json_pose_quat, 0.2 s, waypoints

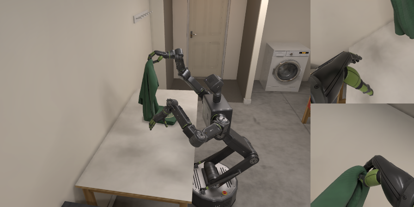R 535 -44 699, 77 10 -63, 64 -4 77, 4, tips 17 42 122, 15 63 126, 3 59 125, -13 53 122, -27 55 109. L 507 207 282, 0 0 -100, -100 0 0, 96, tips 15 12 123, 21 -106 124, 4 -106 125, -13 -107 122, -28 -104 102. Base. Camera 514 1494 1201, 0 -87 -49, -100 3 -6
{"right": {"position": [0.535, -0.044, 0.699], "rotation": [0.263, 0.637, 0.641, 0.337], "gripper": 0.004, "thumb": [0.017, 0.042, 0.122], "index": [0.015, 0.063, 0.126], "middle": [0.003, 0.059, 0.125], "ring": [-0.013, 0.053, 0.122], "little": [-0.027, 0.055, 0.109]}, "left": {"position": [0.507, 0.207, 0.282], "rotation": [0.001, 0.708, -0.707, -0.001], "gripper": 0.096, "thumb": [0.015, 0.012, 0.123], "index": [0.021, -0.106, 0.124], "middle": [0.004, -0.106, 0.125], "ring": [-0.013, -0.107, 0.122], "little": [-0.028, -0.104, 0.102]}, "base": [0.000, 0.000, 0.000]}

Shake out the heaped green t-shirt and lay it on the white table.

{"right": {"rotation": [0.261, 0.640, 0.640, 0.335], "gripper": 0.000, "thumb": [0.020, 0.071, 0.107], "index": [0.020, 0.038, 0.117], "middle": [0.004, 0.048, 0.120], "ring": [-0.012, 0.054, 0.122], "little": [-0.027, 0.056, 0.109]}, "left": {"rotation": [0.001, 0.707, -0.707, 0.000]}, "base": [0.032, 0.144, -0.164]}
